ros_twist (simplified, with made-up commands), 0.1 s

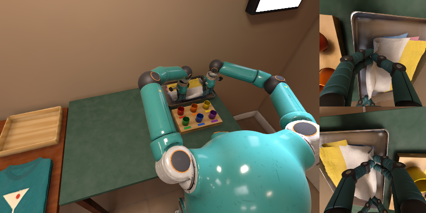R 588 -130 906, 16 1 -99, -98 -9 -16, 0, tips 0 -3 145, 12 8 147, -12 8 146. L 584 45 898, 17 2 -98, 98 7 17, 0, tips 0 6 144, 12 -6 146, -12 -6 145. Base. Camera -143 316 1685, 65 -12 -75, -20 -98 -1

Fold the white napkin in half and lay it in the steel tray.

right_twist: {linear: {x: 0.000, y: 0.000, z: 0.000}, angular: {x: 0.00, y: 0.00, z: 0.00}}
right_gripper: {position: 0.000}
right_thumb: {thumb_x: 0.000, thumb_y: 0.000, thumb_z: 0.000}
right_index: {index_x: 0.000, index_y: 0.000, index_z: 0.000}
right_middle: {middle_x: 0.000, middle_y: 0.000, middle_z: 0.000}
left_twist: {linear: {x: 0.000, y: 0.000, z: 0.000}, angular: {x: 0.00, y: 0.00, z: 0.00}}
left_gripper: {position: 0.000}
left_thumb: {thumb_x: 0.000, thumb_y: 0.000, thumb_z: 0.000}
left_index: {index_x: 0.000, index_y: 0.000, index_z: 0.000}
left_middle: {middle_x: 0.000, middle_y: 0.000, middle_z: 0.000}
cmd_vel: {linear: {x: 0.000, y: 0.000}, angular: {z: 0.00}}
